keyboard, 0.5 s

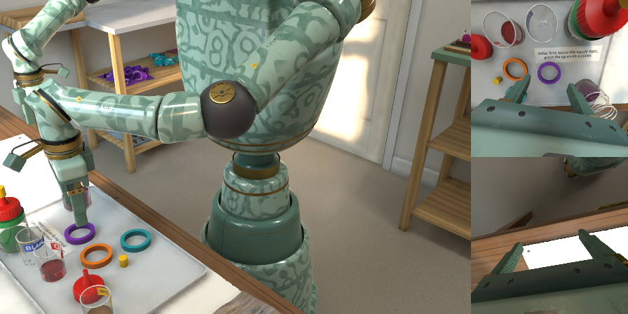R -514 543 1113, 0 100 0, 72 0 -69, 110. L -301 519 714, 0 100 0, -50 0 86, 73. Base. Camera 588, 0 50 87, 100 0 0

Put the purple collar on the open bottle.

L> f16 q1 x5
